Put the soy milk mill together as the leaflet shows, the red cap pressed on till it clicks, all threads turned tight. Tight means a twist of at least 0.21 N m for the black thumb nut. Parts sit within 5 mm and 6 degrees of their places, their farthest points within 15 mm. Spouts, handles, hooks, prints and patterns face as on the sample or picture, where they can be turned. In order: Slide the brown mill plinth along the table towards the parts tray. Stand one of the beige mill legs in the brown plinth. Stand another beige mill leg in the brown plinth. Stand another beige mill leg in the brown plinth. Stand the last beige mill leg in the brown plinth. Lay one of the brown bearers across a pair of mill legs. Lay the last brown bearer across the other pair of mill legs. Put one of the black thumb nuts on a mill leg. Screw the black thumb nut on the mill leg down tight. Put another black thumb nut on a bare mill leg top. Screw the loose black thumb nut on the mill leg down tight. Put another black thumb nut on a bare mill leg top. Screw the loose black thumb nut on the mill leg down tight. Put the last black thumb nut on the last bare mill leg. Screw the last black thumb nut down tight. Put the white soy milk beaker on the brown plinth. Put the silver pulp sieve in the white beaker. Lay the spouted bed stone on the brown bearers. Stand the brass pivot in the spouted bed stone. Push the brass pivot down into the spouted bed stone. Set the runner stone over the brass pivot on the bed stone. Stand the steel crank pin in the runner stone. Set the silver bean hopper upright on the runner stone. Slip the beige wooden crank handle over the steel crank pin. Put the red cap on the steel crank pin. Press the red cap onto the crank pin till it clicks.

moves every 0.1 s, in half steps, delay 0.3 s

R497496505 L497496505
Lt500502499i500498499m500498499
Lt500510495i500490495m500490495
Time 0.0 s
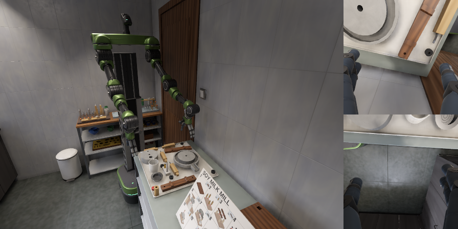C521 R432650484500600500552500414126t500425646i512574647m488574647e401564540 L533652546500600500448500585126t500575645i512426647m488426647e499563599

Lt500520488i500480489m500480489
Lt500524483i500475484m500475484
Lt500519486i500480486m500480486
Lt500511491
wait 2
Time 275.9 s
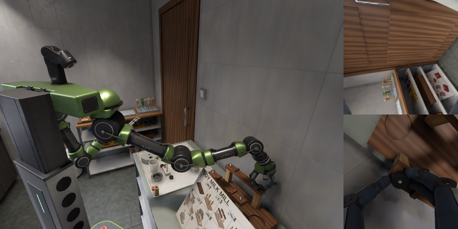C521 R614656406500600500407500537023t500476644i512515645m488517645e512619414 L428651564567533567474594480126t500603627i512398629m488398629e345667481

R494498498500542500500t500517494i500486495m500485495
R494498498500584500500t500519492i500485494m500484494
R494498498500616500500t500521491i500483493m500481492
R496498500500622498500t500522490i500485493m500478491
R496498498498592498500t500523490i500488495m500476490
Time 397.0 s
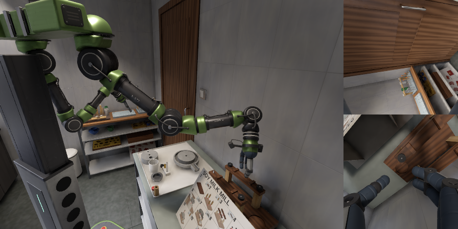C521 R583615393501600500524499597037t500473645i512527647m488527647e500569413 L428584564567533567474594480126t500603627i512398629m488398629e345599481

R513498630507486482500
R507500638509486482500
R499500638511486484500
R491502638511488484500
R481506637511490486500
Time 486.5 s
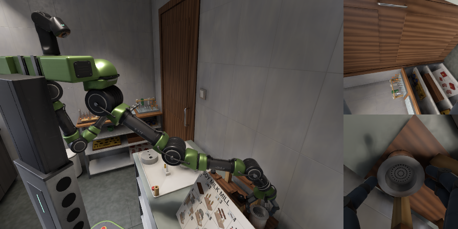C521 R604670385500600500405500530069t500457646i512543646m488543647e503602404 L428621564567533567474594480126t500603627i512398629m488398629e345636481

R495366530518514495500t500512500i500488500m500488500
R492382550528524495500t500512500i500488500m500488500
R490402568538532493500t500506500i500490500m500494500
R489438584546540492500t500505500i500495500m500494500
R489468594554546492500i500499500m500498500
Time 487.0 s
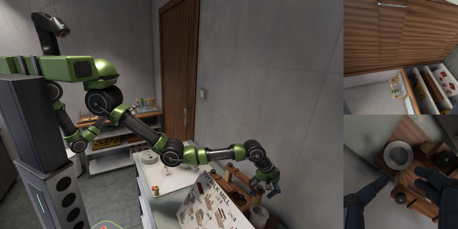C521 R604644390503600509407499537036t500474646i512527647m488527647e502603405 L428621564567533567474594480126t500603627i512398629m488398629e345636481

R488490601556548492500t500508497i500496498m500493498
R488496601558550494500t500501500i500498500m500498500
R488500601558550496500m500499500
R487500597558550498500
R487500595558550498500
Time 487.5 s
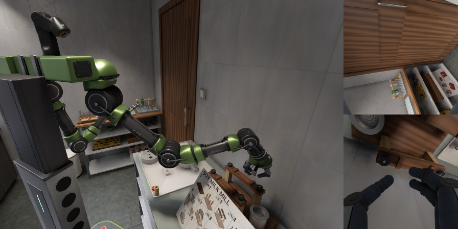C521 R603636411517589542424485563020t500482644i512520646m488519646e497609408 L428621564567533567474594480126t500603627i512398629m488398629e345636481

R487500591558550500500
R485500589558550502500
R485500587558550504500
R483500583558550506500
R483502579558550506500
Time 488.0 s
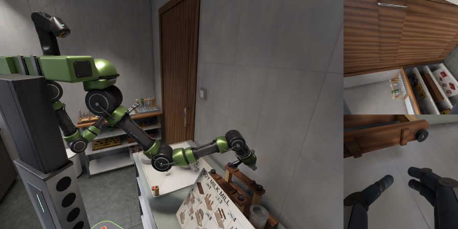C521 R601636432539566565450456575023t500479646i512520647m488520647e488618413 L428621564567533567474594480126t500603627i512398629m488398629e345636481

R481502575558550508500
R481500573556550510500
R478500571557550514500
R478500569557550516500
R476500565557550518500
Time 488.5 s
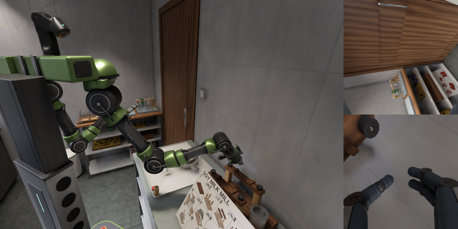C521 R598636451564537567483422560023t500479646i512520647m488520647e477625419 L428621564567533567474594480126t500603627i512398629m488398629e345636481

R474498563555550518500
R470498561553550520500
R470496559553552522500
R468498557553552524500
R466496557553550526500
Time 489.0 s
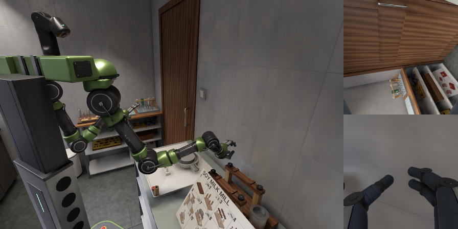C521 R594636464583523551511404524023t500479646i512520647m488520647e468630424 L428621564567533567474594480126t500603627i512398629m488398629e345636481

R462498555551550528500
R460496555549550528500
R458496554549550530500
R454496554547550532500
R452496554547550534500
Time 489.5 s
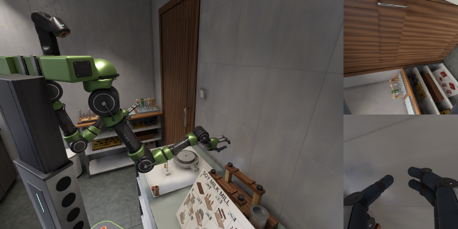C521 R587636476593526526531407479023t500479646i512520647m488520647e463631429 L428621564567533567474594480126t500603627i512398629m488398629e345636481

R448498556545550536500
R446498556545548538500
R444498556543548538500
R440500556541548541500
R436502556540550543500
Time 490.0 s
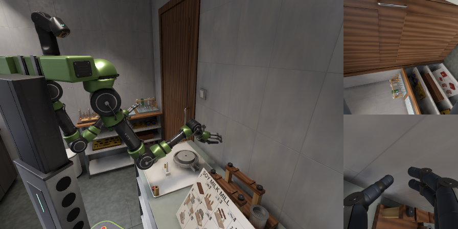C521 R576637488589545504537431438023t500479646i512520647m488520647e462630435 L428621564567533567474594480126t500603627i512398629m488398629e345636481

R434504558540550545500
R430506560538550547500
R428508563536548547500
R424510563534548549500
R422514561534548551500
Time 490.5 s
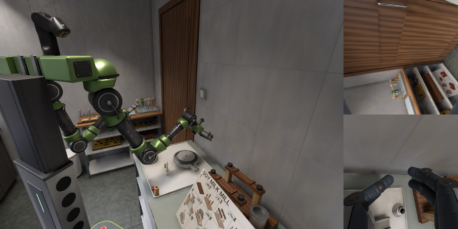C521 R564638499572569492528461412023t500479646i512520647m488520647e465628442 L428621564567533567474594480126t500603627i512398629m488398629e345636481

R420518563532548551500
R418522565530548553500
R416528567528548553500
R414536567526546555500
R414546565524546555500
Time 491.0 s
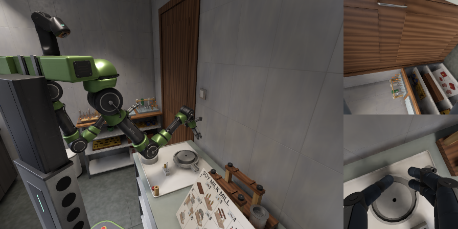C521 R547642513538592491502490401023t500479646i512520647m488520647e466625449 L428621564567533567474594480126t500603627i512398629m488398629e345636481

R414560565522546555500
R418576561520544553500
R434586548516534543500
R451590536511524532500
R471576519507514518500
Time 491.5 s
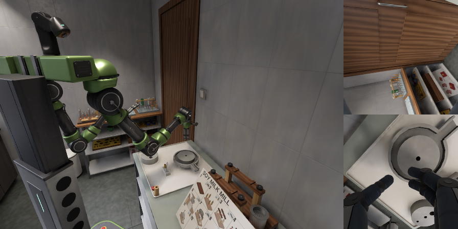C521 R527656529493600503467501406023t500479646i512520647m488520647e465624452 L428621564567533567474594480126t500603627i512398629m488398629e345636481

R484558509
R492532502
hold
R498502498500500500500
hold
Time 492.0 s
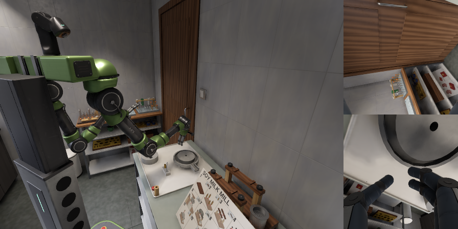C521 R522669533483598508459500409023t500479646i512520647m488520647e463625451 L428621564567533567474594480126t500603627i512398629m488398629e345636481

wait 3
R500496498
hold
hold
B501502497
B505507489
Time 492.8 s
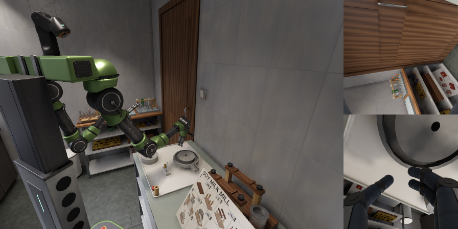C521 R522669532482598508459500409023t500479646i512520647m488520647e464625451 L428621564567533567474594480126t500603627i512398629m488398629e345636481

B510515476
B516524463
R496500504 B521532451
B526538441
B530542432
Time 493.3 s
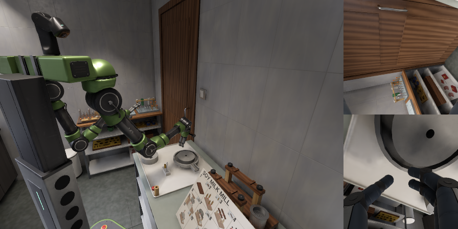C521 R526669527483598509452500412023t500479646i512520647m488520647e462625451 L435621566572533561472594482126t500603627i512398629m488398629e345636488

B533546425
B535549420
B536550418
B536549419
B535548421
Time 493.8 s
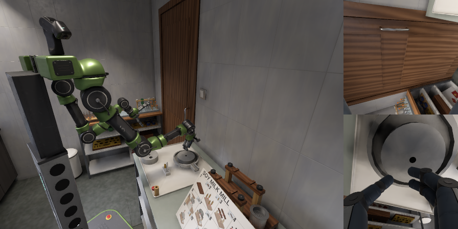C521 R535670513486598513433500425023t500479646i512520647m488520647e455625453 L455621571584533544469594489126t500603627i512398629m488398629e350636517

B533546426
B530542432
B526537441
B521530451
B515523463
